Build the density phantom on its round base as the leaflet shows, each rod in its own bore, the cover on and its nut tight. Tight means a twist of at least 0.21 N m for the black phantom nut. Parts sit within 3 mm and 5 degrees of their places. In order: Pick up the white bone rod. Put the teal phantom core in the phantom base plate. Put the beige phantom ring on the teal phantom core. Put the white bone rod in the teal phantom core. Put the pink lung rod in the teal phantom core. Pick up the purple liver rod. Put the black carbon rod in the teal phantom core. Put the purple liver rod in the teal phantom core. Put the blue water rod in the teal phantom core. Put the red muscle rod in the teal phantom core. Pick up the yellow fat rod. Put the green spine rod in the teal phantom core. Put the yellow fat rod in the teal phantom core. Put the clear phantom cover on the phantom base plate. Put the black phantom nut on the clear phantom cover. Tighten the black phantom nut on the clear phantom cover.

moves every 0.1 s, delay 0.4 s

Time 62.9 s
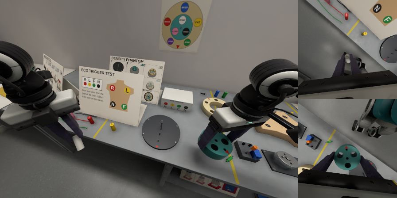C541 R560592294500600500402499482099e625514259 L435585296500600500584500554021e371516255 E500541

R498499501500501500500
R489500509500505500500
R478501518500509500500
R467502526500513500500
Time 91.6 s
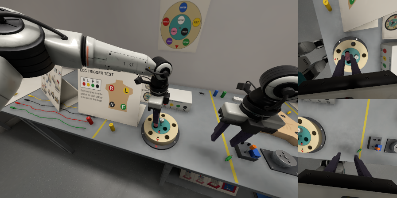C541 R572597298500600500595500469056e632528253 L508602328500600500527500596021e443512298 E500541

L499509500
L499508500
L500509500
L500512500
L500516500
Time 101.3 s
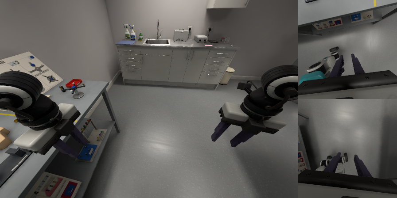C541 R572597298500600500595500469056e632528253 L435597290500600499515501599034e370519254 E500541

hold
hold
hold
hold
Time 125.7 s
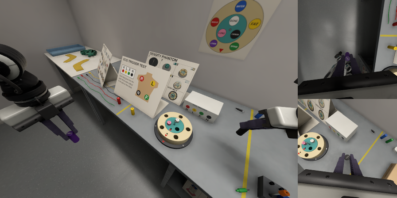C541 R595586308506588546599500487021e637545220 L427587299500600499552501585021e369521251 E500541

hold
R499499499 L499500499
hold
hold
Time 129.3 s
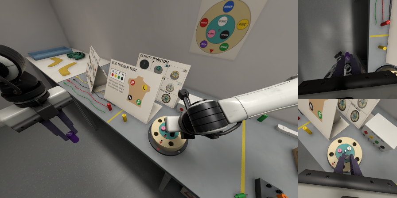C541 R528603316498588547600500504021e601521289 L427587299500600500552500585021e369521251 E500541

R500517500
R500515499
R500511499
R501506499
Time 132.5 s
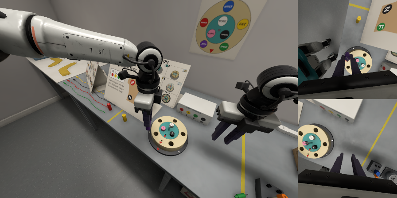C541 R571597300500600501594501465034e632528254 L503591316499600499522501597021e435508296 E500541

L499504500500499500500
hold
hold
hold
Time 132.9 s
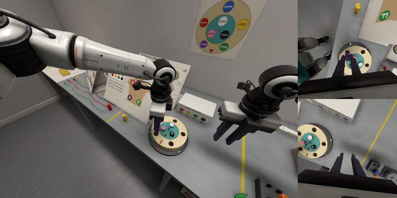C541 R572597300500600501594500465034e632528254 L509602317500600500520500598021e439512298 E500541

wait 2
L499504500
L498507501
L498508501
L499508500
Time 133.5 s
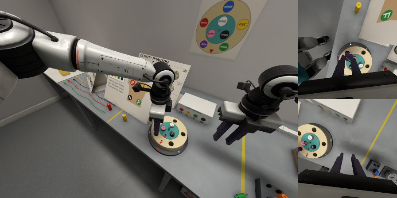C541 R572597300500600501594500465034e632528254 L509602317500600500520500598021e439512298 E500541

L500510499
L500512499
L500515500
L500517500
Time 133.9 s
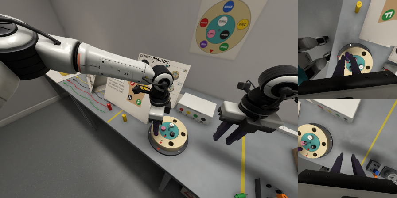C541 R572597300500600501594500465034e632528254 L508606317500600500520500598021e439514299 E500541

L500516500
L500512500
hold
L500502500
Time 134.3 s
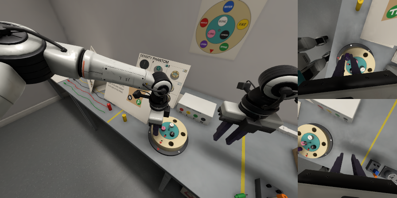C541 R572597300500600501594500465034e632528254 L508612317500600500520500598021e440517300 E500541

L500500500
hold
L500500500500500500513
L500500500
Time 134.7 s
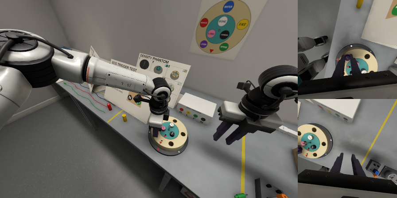C541 R572597300500600501594500465034e632528254 L508615317500600500520500598021e441519300 E500541

hold
hold
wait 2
R511500507501502499509 L500485500
R524501515502504498500 L497471502500500500509
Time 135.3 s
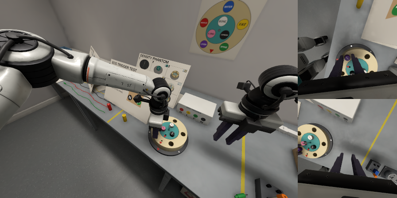C541 R572597300500600501594500465034e632528254 L508615317500600500520500598034e441519300 E500541

R535501521503506497500 L486466510500497500500
R541501525504507497500 L472470519499492500500
R543501528504507497500e504502489 L462481527500489500500e471490494
R545501528505507496500 L457493531500489500500e472496495
R545501529505507496500 L455499533500489501500
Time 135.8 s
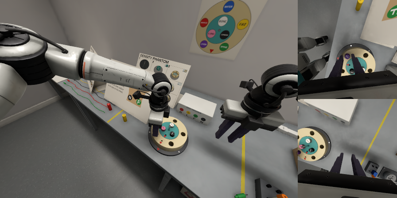C541 R579598304502600502592499461043e633530251 L507607318500600500519500598034e437514299 E500541

R545501528505508496500 L454500533500488501500
R545501528505508496500 L454500532500487500500
R545501528505507496500 L454500532500488500500
R545501528505507496500 L454500532500488501500
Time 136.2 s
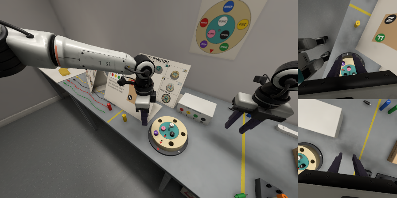C541 R598598316507599508587498451043e634531247 L490600330501600500504500600043e424512297 E500541

R545501528505507496500 L454500533500488501500
R545501528505507496500 L454500533500488501500
R544500529505507496500e495495513 L454501532501488500500
R544500529505508496500e493494517 L455500532501488500500
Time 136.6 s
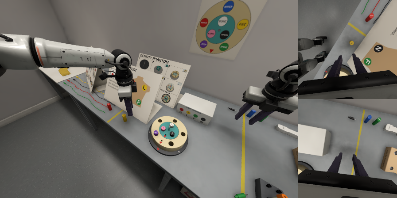C541 R617599328513598513581498442043e634532249 L470600344501600500485501599043e415515295 E500541

R544500529506508496500 L455501532501488501500
R545500529506507496500 L459508530500489501500
R544502528505507496500 L465516525500490501500
R538509525505506496500 L479521515501494501500
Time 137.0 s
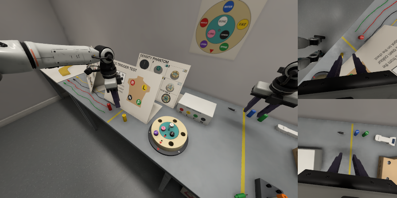C541 R637599340519597518574498433043e632530255 L450600358501600500467501594043e411520295 E500541

R531516521504505496500 L492520507
R519519513 L499512502
R507518506502501499500 L501504501
R500511503
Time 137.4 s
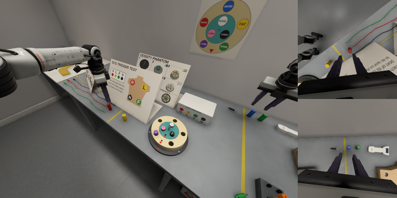C541 R656600352526594522566499425043e627531264 L433604369500600499452501588043e414528298 E500541

hold
R499500501
hold
hold
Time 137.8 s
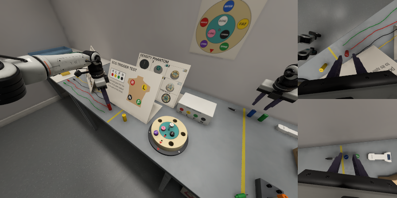C541 R663607356529593523563500422043e625534268 L432609370500600500452500588043e414529298 E500541

R499510500 L499510499
R497520500 L499520498e500507502
R498523500 L499523498e500507501
R499519500 L500518500
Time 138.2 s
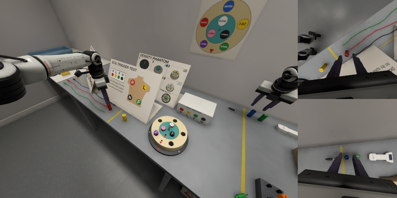C541 R663608357529593524563500422043e625534268 L432609370500600500452500588043e414529298 E500541

R500511499 L500511500
hold
hold
hold
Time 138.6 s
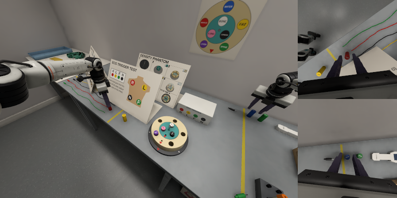C541 R662617356529593524563500422043e625537269 L432618369500600500452500588043e414533299 E500541

R500500500
hold
hold
R500500500500500500466 L500500500500500500466
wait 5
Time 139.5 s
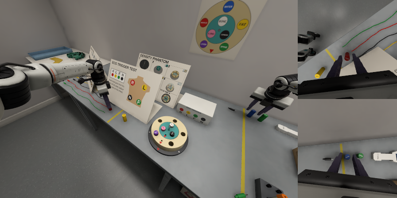C541 R662617356529593524563500422043e625537269 L432618370500600500452500588043e414533299 E500541

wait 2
R500487500 L500486500
R500472500 L500470500
R500458500 L500455499
R498451499 L500449497
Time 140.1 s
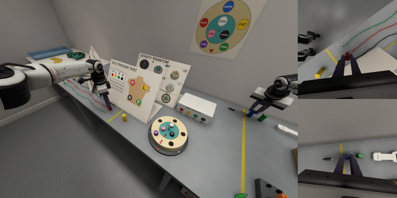C541 R662617356529593524563500422021e625537269 L432618370500600500452500588021e414533299 E500541

R489452498 L499451487499502500500
R477459497499500500500e501481493 L498460472499504500500
R463474495 L496474458500505500500
R452488493 L495488449499506499500e458478467
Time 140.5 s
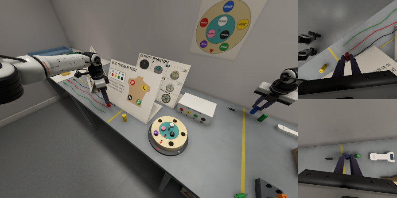C541 R662604356529593524563501423021e626532267 L432604369500600501452499588021e413525297 E500541

R449497492 L495496444499507499500
R447500493 L496498443499508500500
R447501492 L496499443498508500500
R447500492 L496499444498507500500
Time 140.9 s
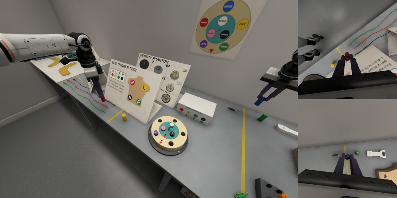C541 R650589355529593524563500423021e627526263 L431589356499600501458498591021e398513285 E500541

R447500493 L495499444498507500500e473502466
R446500493 L495499444498507500500e475505466
R447500492 L496499445499507500500e476510466
R447500492 L496499449499507500500e479513468
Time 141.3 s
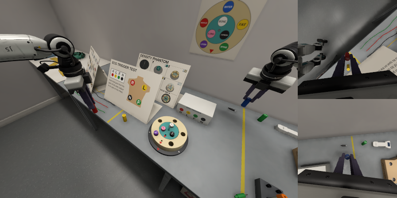C541 R627589351530592524563500422021e627525263 L429588332500600501468499595021e382512270 E500541

R447501492e485490518 L497499460498505500500e485511475
R447501493e482490520 L498500473498503500500
R448501493e480490521 L499500486
R448501492
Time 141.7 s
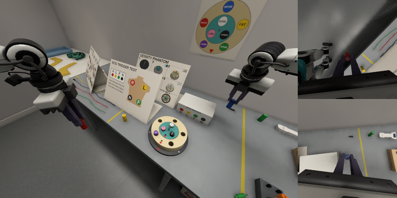C541 R604589348530592524563500422021e623522269 L428587308500600502479498598021e372515255 E500541

R447500492
R447500492
R447500493
R447500493e465492522
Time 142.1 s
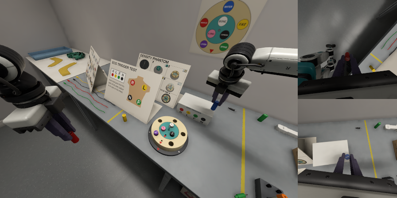C541 R581589344530592524563500422021e614517278 L427587298500600500483500598021e369517250 E500541

R448500492
R450503493
R460517494 L500500500
R473529497
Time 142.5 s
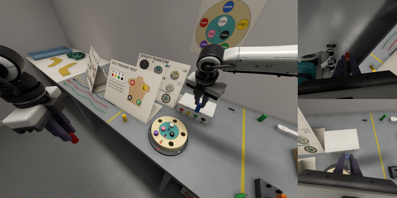C541 R558589341530593524563500422021e600514288 L427587298499600500483500598021e369517250 E500541

R487531498
R496523499
R500512500
R501504500
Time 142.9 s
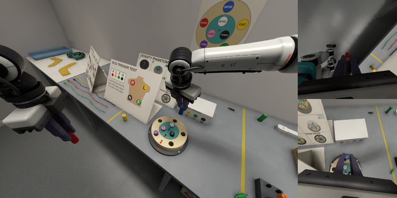C541 R539594338530593523563499422021e586516296 L427587298500600500483500598021e369517250 E500541

hold
hold
hold
hold
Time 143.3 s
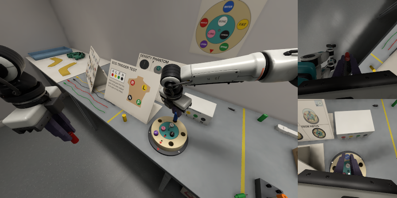C541 R536602337529593524563500422021e585520297 L427587298500600500483500598021e369517250 E500541

hold
R500503500
R500506499
R500508499
R500508500
R500510500
R500512500
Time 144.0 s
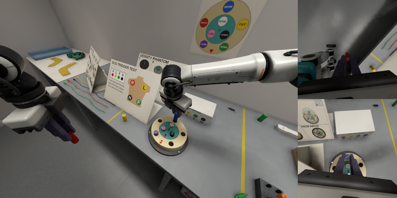C541 R537603337529593524563500422021e585520297 L427587298500600500483500598021e369517250 E500541

R500515500
R500517500
R500515500
R500511500
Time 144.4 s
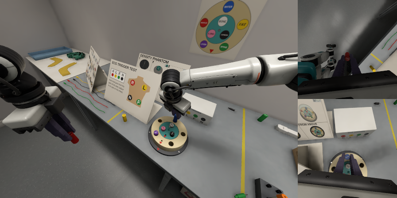C541 R537607337529593523563500423021e585522298 L427587298500600500483500598021e369517250 E500541

R499506500
hold
hold
R500499500500500500513
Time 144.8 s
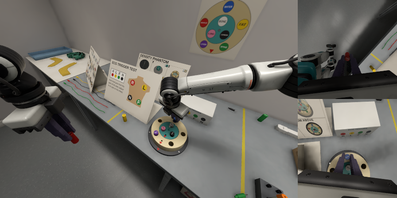C541 R537613337529593523563500423021e584526299 L427587298500600500483500598021e369517250 E500541

hold
R500500500
hold
hold
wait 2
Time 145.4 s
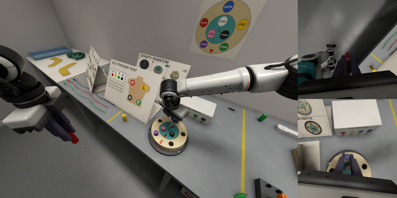C541 R537614337529593523563500423021e584526299 L427587298500600500483500598021e369517250 E500541

hold
R500488500e500490498 L511500505500505500500
R502475499 L524501510500510500500
R509468492499502502500 L536501515500514500500
R517468482497503505500 L543501519500517499500
